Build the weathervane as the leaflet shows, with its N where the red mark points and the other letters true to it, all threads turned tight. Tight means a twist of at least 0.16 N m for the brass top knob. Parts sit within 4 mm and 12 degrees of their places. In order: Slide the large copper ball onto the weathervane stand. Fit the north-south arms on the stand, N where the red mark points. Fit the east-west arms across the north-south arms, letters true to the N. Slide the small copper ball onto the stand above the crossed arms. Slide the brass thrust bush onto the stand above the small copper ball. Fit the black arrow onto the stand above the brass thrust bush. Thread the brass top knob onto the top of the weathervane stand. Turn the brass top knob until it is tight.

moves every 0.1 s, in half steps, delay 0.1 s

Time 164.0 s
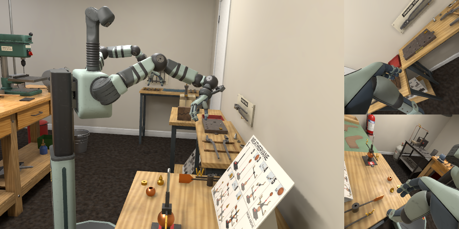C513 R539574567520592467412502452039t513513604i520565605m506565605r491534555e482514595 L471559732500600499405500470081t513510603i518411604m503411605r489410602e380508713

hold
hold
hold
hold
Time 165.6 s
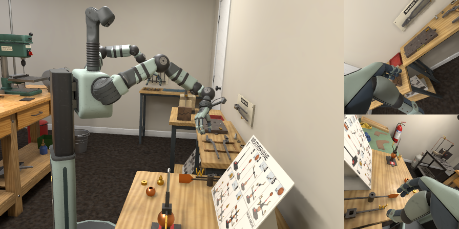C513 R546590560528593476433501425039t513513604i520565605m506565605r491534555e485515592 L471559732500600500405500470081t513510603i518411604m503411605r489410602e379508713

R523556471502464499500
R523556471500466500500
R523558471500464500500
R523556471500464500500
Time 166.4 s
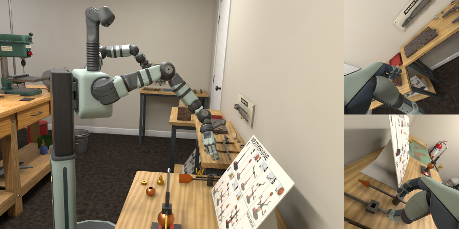C513 R558616548537593493481500402039t513513604i520565605m506565605r491534555e493523586 L470559732500600500405500470081t513510603i518411604m503411605r489410602e379508713

R521550483502480499500
R518546487502488499500
R514536493500494500500
R509526496
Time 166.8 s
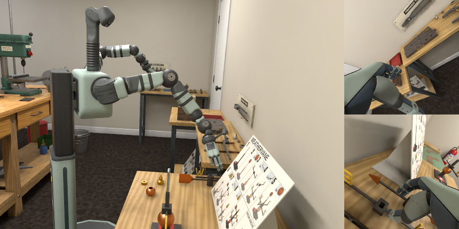C513 R563627545537593499495500400039t513513604i520565605m506565605r491534555e497532582 L471559732500600500405500470081t513510603i518411604m503411605r489410602e379508713

R504512498
hold
hold
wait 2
R500498500
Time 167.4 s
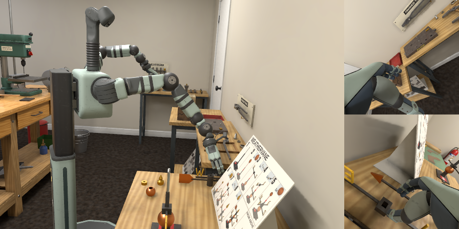C513 R564629545537593498495500400039t513513604i520565605m506565605r491534555e498536582 L470559732500600500405500470081t513510603i518411604m503411605r489410602e379508713

hold
R498498501
hold
hold
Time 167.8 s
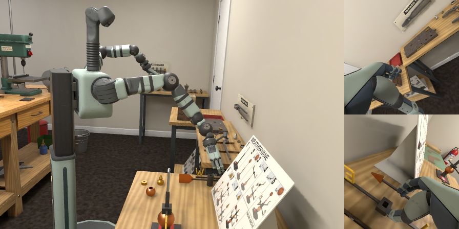C513 R564629546537593498495500400039t513513604i520565605m506565605r491534555e498536582 L471559732500600500405500470081t513510603i518411604m503411605r489410602e379508713

hold
R506514499
R513530500
R515536499
R515534499
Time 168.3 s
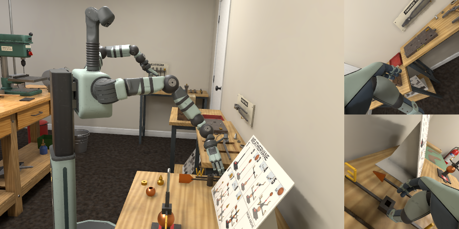C513 R566633546537593498495500400039t513513604i520565605m506565605r491534555e499542581 L470559732500600500405500470081t513510603i518411604m503411605r489410602e379508713

R511528499
R506518499
R501508497
hold
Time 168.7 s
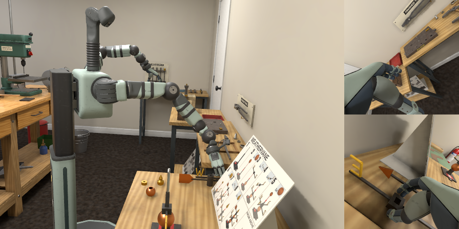C513 R569639546537593498495500400039t513513604i520565605m506565605r491534555e499547581 L471559732500600500405500470081t513510603i518411604m503411605r489410602e379508713

hold
Rt500502500i500498500m499498500
Rt500506500i500495500m499494500
Rt500509500i500491500m500491500
Rt500511500i500490500m500489500
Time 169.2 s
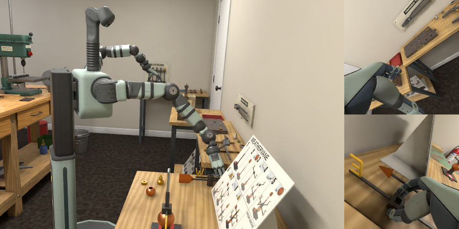C513 R569639546537593498495500400036t513515605i520563605m505563605r491534555e500548580 L471559732500600500405500470081t513510603i518411604m503411605r489410602e379508713

Rt500502499i499499499m500499499
Rt501512496i499496498m500496497r500500498
Rt502523492i498492497m500491495
Rt502526491i499488497m499488495r500500497
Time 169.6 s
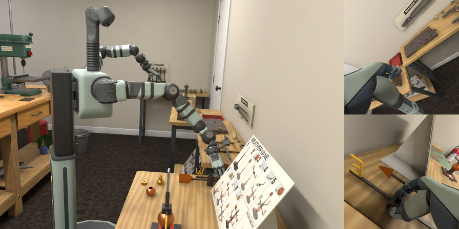C513 R569639546537593498495500400026t513520604i520559605m505559605r491534554e499548580 L471559732500600500405500470081t513510603i518411604m503411605r489410602e379508713

hold
Rt502525491i499486496m499487495r500500498
Rr500500498
Rr500500498
hold
R496494500r500500498
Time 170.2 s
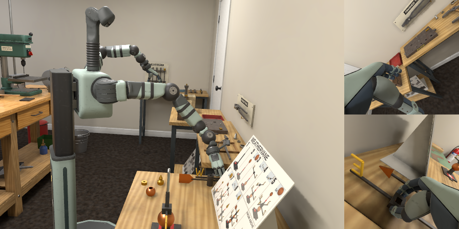C513 R569639546537593498495500400024t513521604i520558605m505558605r492534551e499548580 L471559732500600500405500470081t513510603i518411604m503411605r489410602e379508713

R489478501 L498498496
R480458501e492456515 L500496496
R470438502t503526491r500501498
R461420502500496500500
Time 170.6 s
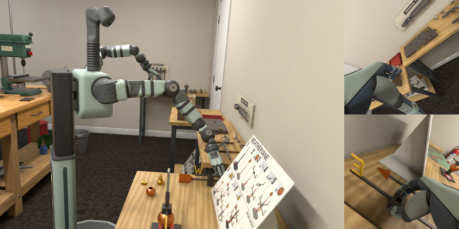C513 R567635546537593499496500400024t512521604i520558605m505558605r492534549e499542582 L471559732500600500405500470081t513510603i518411604m503411605r489410602e379508713

R457410503500492500500
R458406505500488500500
R461404506500480500500r500501499
R464406509500472500500e448410508
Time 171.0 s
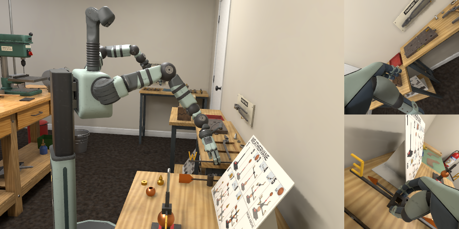C513 R557614547537593501503500400024t513521604i520558605m505558605r492535547e490516585 L471559732500600500405500470081t513510603i518411604m503411605r489410602e380508713

R470412508500468500500e446422504
R476420510501466502500
R479428508501468502500
R484438508500472500500
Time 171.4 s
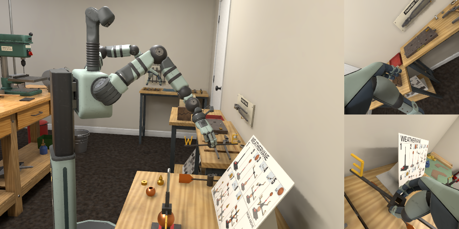C513 R552597550536593509525500403024t513521604i520558605m505558605r491536547e481502585 L471559732500600500405500470081t513510603i518411604m503411605r489410602e380508713

R487448506500476500500
R489458505500480500500
R490470503502484499500
R494478501502490499500
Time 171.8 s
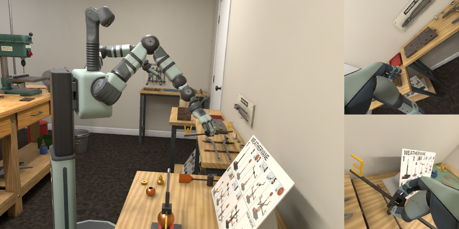C513 R549585552534593515543500410024t513521604i520558605m505558605r491536547e472493582 L471559732500600500405500470081t513510603i518411604m503411605r489410602e380508713

R497488499
hold
R497498499
hold
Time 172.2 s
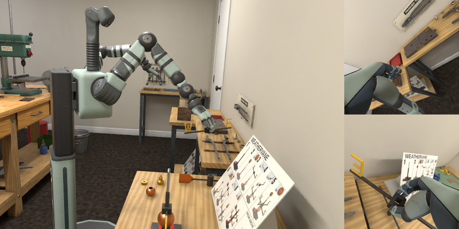C513 R548583552533593518547500412024t513521604i520558605m505558605r491536547e470490580 L471559732500600500405500470081t513510603i518411604m503411605r489410602e380508713

hold
R498498496500498500500
hold
L496498497
R497498499
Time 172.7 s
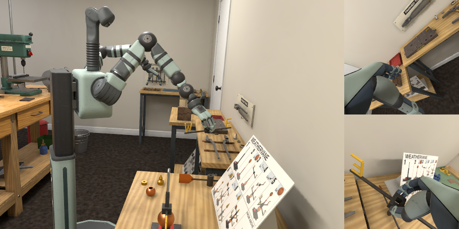C513 R548583552533593518547500412024t513521604i520558605m505558605r491536547e470490580 L471559732500600500405500470081t513510603i518411604m503411605r489410602e380508713

hold
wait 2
R499494498 L498494496
R499480498e503486505 L498482496e506480499
R498464496e503468505 L499464498e506464499
